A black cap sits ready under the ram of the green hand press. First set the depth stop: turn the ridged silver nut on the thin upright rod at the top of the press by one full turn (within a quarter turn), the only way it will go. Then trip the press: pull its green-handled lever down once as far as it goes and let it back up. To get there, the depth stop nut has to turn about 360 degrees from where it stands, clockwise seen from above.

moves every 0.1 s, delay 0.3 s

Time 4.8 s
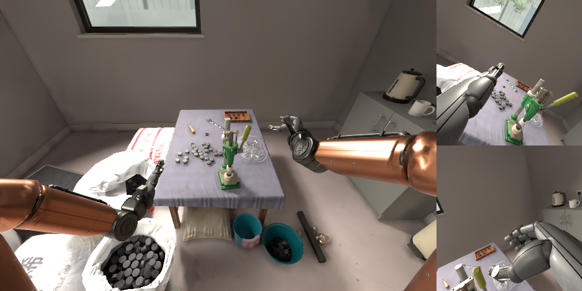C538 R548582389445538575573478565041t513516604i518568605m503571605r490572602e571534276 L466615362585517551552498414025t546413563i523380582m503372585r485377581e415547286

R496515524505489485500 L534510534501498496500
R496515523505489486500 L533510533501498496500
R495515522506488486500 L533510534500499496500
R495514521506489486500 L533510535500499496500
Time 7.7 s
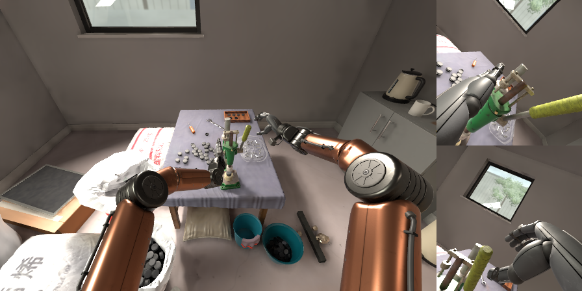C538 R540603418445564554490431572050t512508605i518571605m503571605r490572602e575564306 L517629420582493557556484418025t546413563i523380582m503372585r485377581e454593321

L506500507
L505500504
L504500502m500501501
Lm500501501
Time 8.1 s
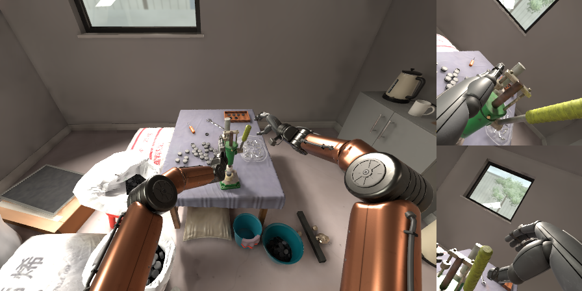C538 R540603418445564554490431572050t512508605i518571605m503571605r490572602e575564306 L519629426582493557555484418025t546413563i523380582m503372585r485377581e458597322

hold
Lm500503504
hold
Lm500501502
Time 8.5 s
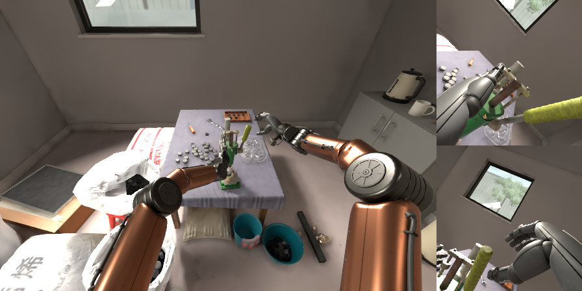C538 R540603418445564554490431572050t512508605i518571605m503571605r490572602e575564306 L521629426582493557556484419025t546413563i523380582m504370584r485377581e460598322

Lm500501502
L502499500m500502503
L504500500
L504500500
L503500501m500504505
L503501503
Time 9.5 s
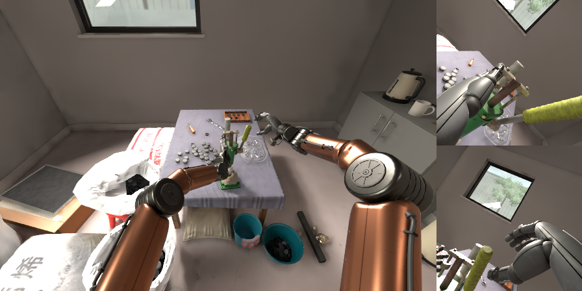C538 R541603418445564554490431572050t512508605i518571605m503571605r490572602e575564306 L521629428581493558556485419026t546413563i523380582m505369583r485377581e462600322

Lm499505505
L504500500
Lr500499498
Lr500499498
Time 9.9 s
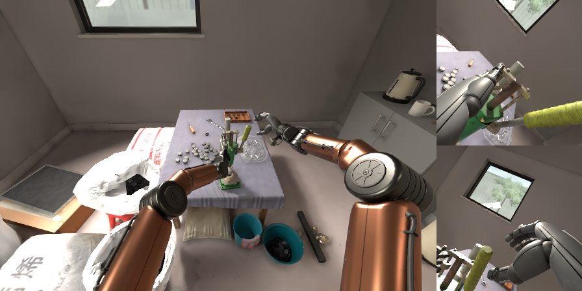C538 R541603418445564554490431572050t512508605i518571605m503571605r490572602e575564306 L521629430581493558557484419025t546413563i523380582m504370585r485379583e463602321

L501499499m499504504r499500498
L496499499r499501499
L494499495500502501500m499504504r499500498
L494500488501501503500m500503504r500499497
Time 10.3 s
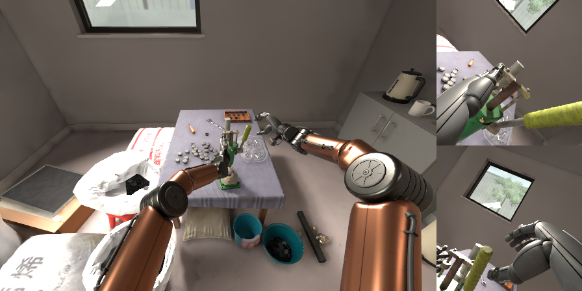C538 R541603418445564554490431572050t512508605i518571605m503571605r490572602e575564306 L521629430581493558557485419025t546413563i523380582m504371586r486378582e463602322

R500499500 L497501482502501505500
L501503480502501506500m500501501
L505502484501501504500m500501501
L508500490m500497497e506492500
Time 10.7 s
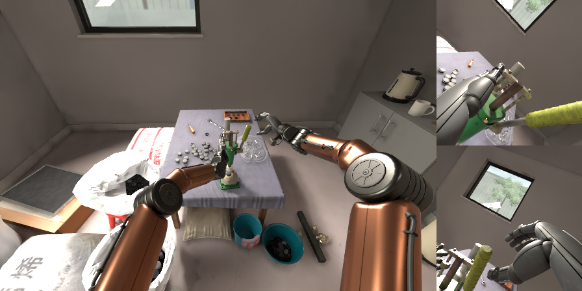C538 R540603418445564554490431572050t512508605i518571605m503571605r490572602e575564306 L519629426582495557556487418023t546413563i523380582m503374589r485380584e458596322

L508499497m500496496e508496499
L505499502e507501500
L502500505e503505500
L501500505
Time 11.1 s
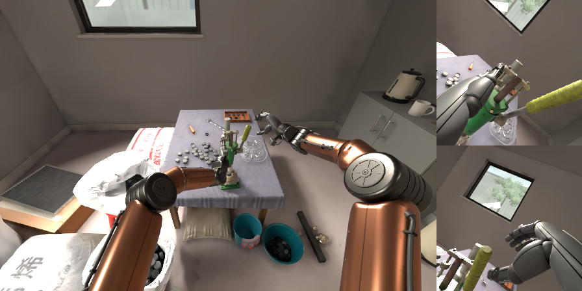C538 R541603418445564554490431572050t512508605i518571605m503571605r490572602e575564306 L521630420583498556556491417024t546413563i523380582m503373588r485380584e459593321

L500500505m501499499
L500499507500500501500
R500500500 L500499507
Lm500501501
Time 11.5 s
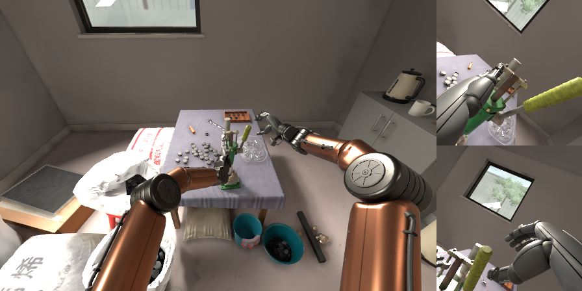C538 R541603418445564554490431572050t512508605i518571605m503571605r490572602e575564306 L522630422583498556556491418025t546413563i523380582m503371586r485380584e460595322

L502500501m500503503
hold
Lm500504504
R500500500 L500500498
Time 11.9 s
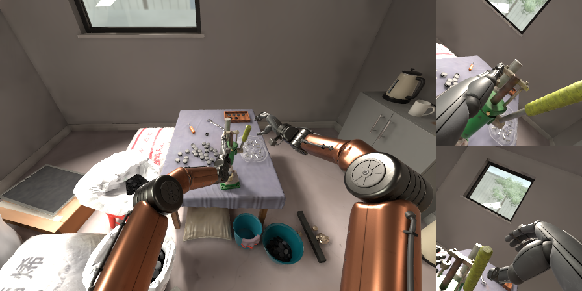C538 R541603418445564554490431572050t512508605i518571605m503571605r490572602e575564306 L522630424582499557557491418026t546413563i523380582m504368582r485380584e461596321

L495499496m500503503
L494500493500501501500m500503503
L496503490499501505500m500503504
L499508490497501509500m500501502
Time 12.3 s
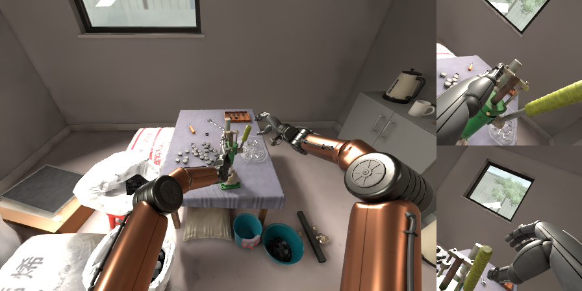C538 R541603418445564554490431572050t512508605i518571605m503571605r490572602e575564306 L521631424582499557556491418026t546413563i523380582m504369583r485380584e459595321

L501512495496501512500
L503513500497501512500m500499499
L505509504498501509500
L505505505499501506500
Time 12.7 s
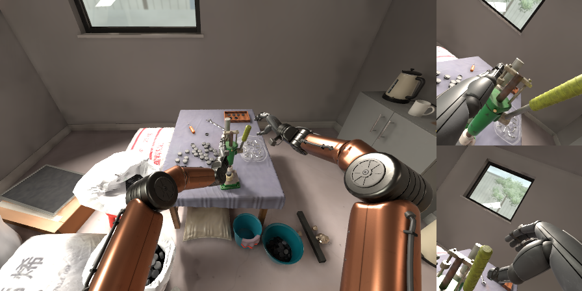C538 R541603418445564554490431572050t512508605i518571605m503571605r490572602e575564306 L520633420583509556556494417024t546413563i523380582m504372587r485380584e459590321

L504501505
L502500505
L500500505
L500500504
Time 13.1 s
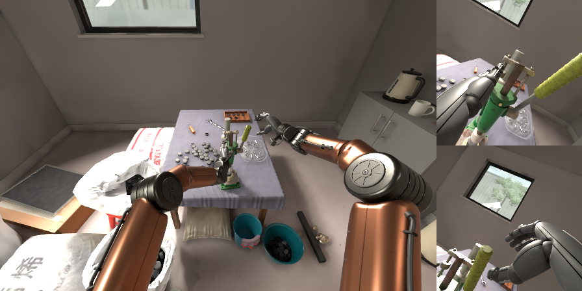C538 R540603418445564554490431572050t512508605i518571605m503571605r490572602e575564306 L522637422582520554555499417025t546413563i523380582m504371586r485380584e462592321

L500499505
hold
L500500504
L500500504499501500500
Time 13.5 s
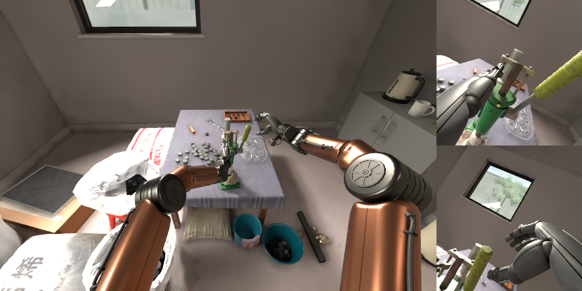C538 R541603418445564554490431572050t512508605i518571605m503571605r490572602e575564306 L523637423581520554556499417025t546413563i522379581m504371586r485380584e464593321

hold
hold
R500500500
L502499502
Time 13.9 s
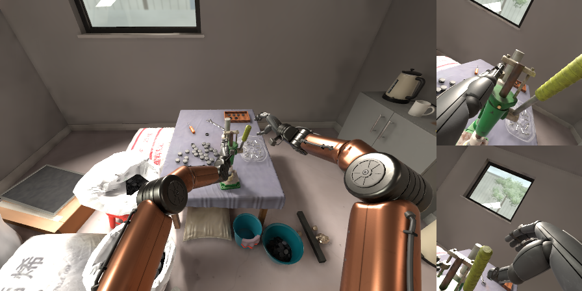C538 R541603418445564554490431572050t512508605i518571605m503571605r490572602e575564306 L522638424581520556557499418025t546413563i522378580m504371586r485380584e464594321

L503500503500502502500i500502502
L504501504499503503500
L504501506499503503500i501503503
L503502507499503504500i502503504
L504502507499504504500i503503504
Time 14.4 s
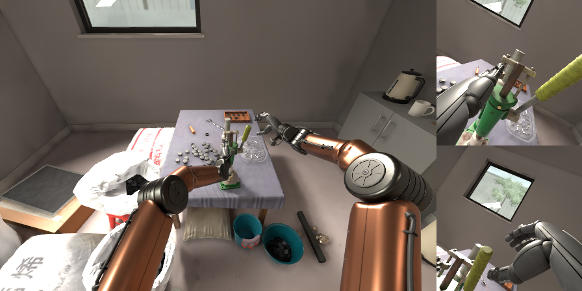C538 R541603418445564554490431572050t512508605i518571605m503571605r490572602e575564306 L522638425580522556557500418026t546413563i521378579m504371586r485380584e465594321

L505501506499504503500
L504501504499503502500i503506507r500499499
L504500502i503507508r499499498
Li503508509r499499497
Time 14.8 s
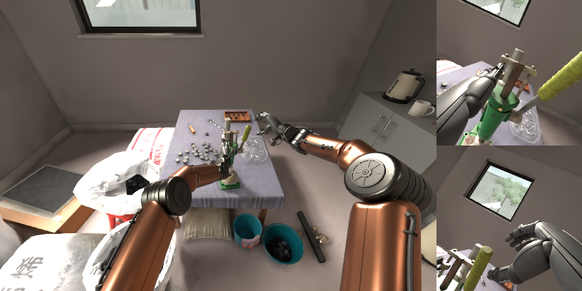C538 R541603418445564554490431572050t512508605i518571605m503571605r490572602e575564306 L522639427579526555557502418027t546413563i521375575m504371586r486380584e467596321

L505500500i503508510
Li503509511r499498496
Lr499498496
L502500499i503509511r499498495
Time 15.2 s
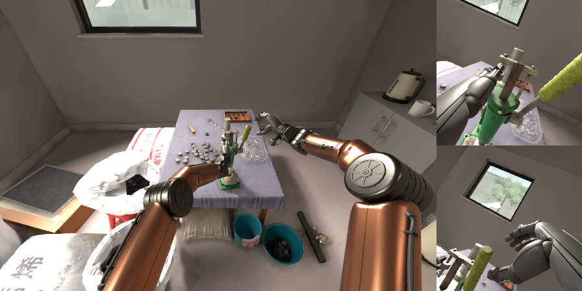C538 R541603418445564554490431572050t512508605i518571605m503571605r490572602e575564306 L522639428579527555556502417027t546413563i522376576m504371586r486380584e468596321

L496500499i503510512
L492499500500502499500i503511512r500499498
L492496500500502495500i502511511r500500501
L496491500500501490500r500500501
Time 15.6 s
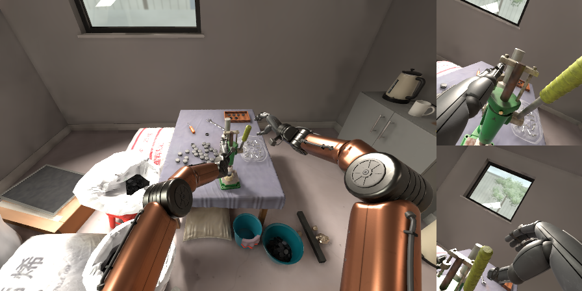C538 R541603418445564554490431572050t512508605i518571605m503571605r490572602e575564306 L520639428579527555556502417026t546413563i523378580m504371586r485379581e466596321

L500485501500499486500i500507506
L504483501500499484500i500505504
R501499499 L505484501501499484500i499503503
L505490501501498488500i499497497
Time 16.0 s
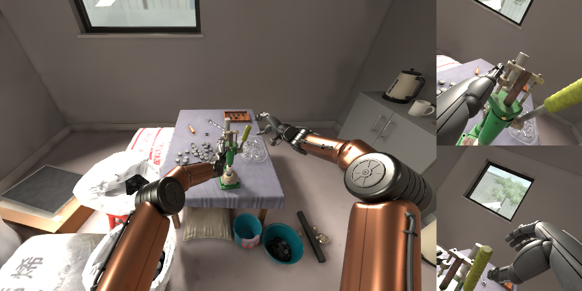C538 R540603418445564554490431572050t512508605i518571605m503571605r490572602e575564306 L518635429582516555556495418022t546413563i524386588m504371586r485378582e461596321

L508495500i499496496
L510498499500500499500i499496496
L510500499i499496497
L510500499i499496496
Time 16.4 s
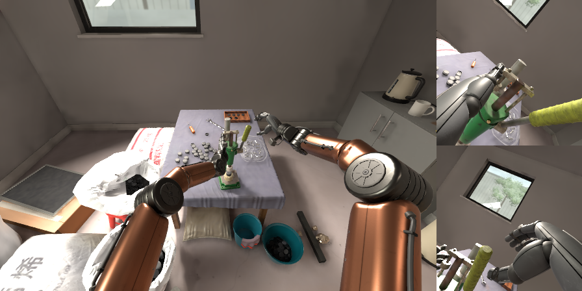C538 R541603418445564554490431572050t512508605i518571605m503571605r490572602e575564306 L521630429582502557556485419022t546413563i523385587m504371586r485378581e462599322

R500500500 L510500498r500500501
L509500498i499502502m499504505
Li499500499r500502503
Li499503503m499505507r500501501
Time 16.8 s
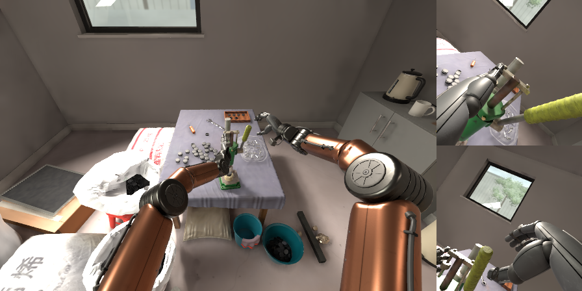C538 R541603418445564554490431572050t512508605i518571605m503571605r490572602e575564306 L523630429582502558557485419027t546413563i522379581m504368581r485377580e464599321

Li500500499m500506507r500502502
Li500503502m500505507r500503503
L508500499i500500498m500506507r500502502
L509500500i500499498m499506508r500503503
L509500501i500499497m499508509r500501501
L509500501i500499497r500502502
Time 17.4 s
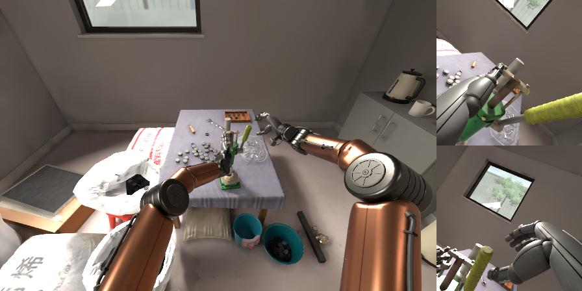C538 R541603418445564554490431572050t512508605i518571605m503571605r490572602e575564306 L523630429581502558558486420027t546413563i522380582m504368581r485378581e465599321

L510500502i500499497m500509509r500501500
R501500500 L510500503i500499496r500502501
L510500503m500508508r500502501
L510500503i500500498m500507508r500501500
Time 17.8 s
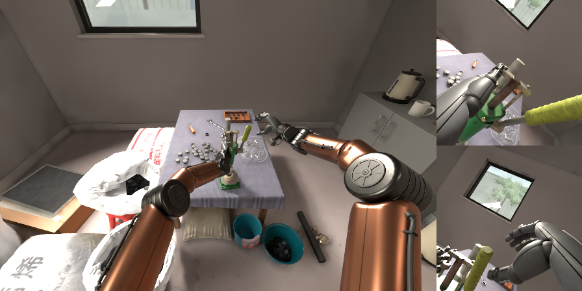C538 R541603418445564554490431572050t512508605i518571605m503571605r490572602e575564306 L523630430581502559559486420026t546413563i522380582m504369584r485378582e466600321

L510500503i500501502m499507508r500501499
L511500502i500501502m499507508r500501499
L510500500i500502503r500501499
Li500500501m500507508r499500497
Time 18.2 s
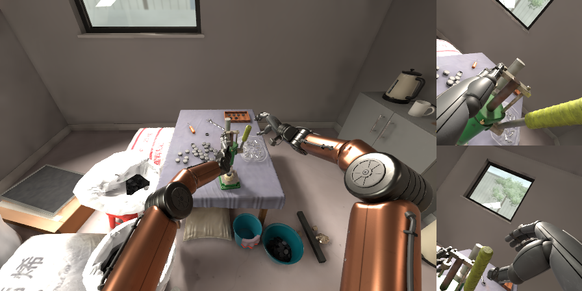C538 R541603418445564554490431572050t512508605i518571605m503571605r490572602e575564306 L523630432581503559559486420025t546413563i522379579m504371585r485378581e468603321

hold
Lr499499496
Lr500500501
L507500498m500509510r500499500
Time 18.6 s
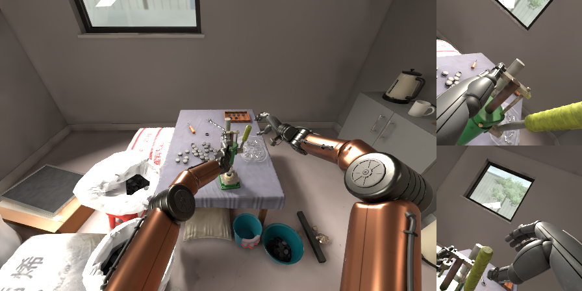C538 R541603418445564554490431572050t512508605i518571605m503571605r490572602e575564306 L523630433581502559559486420026t547413563i522380581m503370584r485378581e468604321

L502500497r500500502
L497500495m500509510r501501502
L493499491t498499499
L494499486501501500500t499499500m500507507
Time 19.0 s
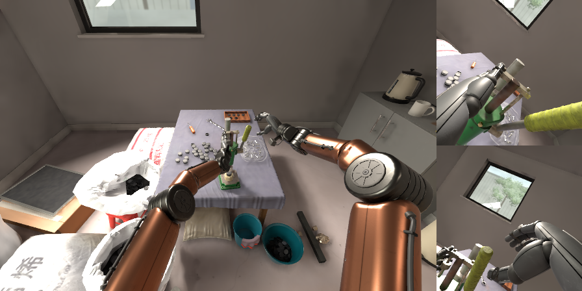C538 R541603418445564554490431572050t512508605i518571605m503571605r490572602e575564306 L522630433581502559558486420026t547413563i522380582m503370585r485377579e467603321

R500499499 L498500482504497500500m500504503
L504502481507493501500m500502502
R501500500 L513503482507489501500t501500500m500502501
L518503487505488501500m500501501
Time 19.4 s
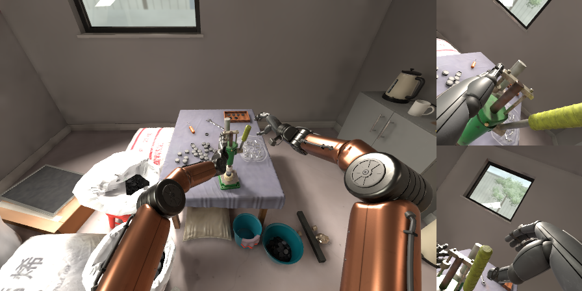C538 R540603418445564554490431572050t512508605i518571605m503571605r490572602e575564306 L519630429581501558558487419022t546412562i522380582m504376591r485378582e460597322

L519502495502490501500
L515501501501493501500t499500500m500496496
L508500505500496500500m500495495
L503500507m500495495
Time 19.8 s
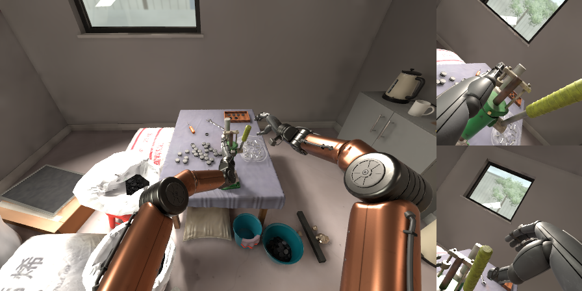C538 R541603418445564554490431572050t512508605i518571605m503571605r490572602e575564306 L524631423571497570570494429022t547413562i522380582m504377592r486378582e468598321

L501499507
R499499500 L501499506m499500500
L501500507m500502502
L502500508m500502502
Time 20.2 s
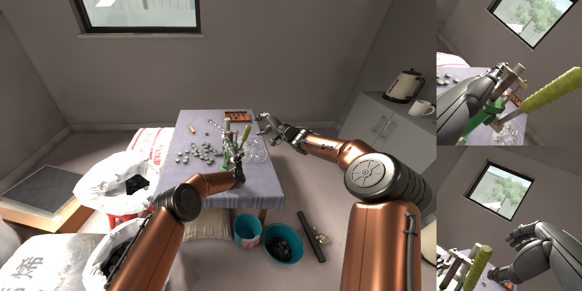C538 R541603418445564554490431572050t512508605i518571605m503571605r490572602e575564306 L528631425568497573573494432025t546413562i522380582m504371586r486378582e473602320

R500501501 L502499508m499501501
L501499508m499502502
hold
Lm498505505
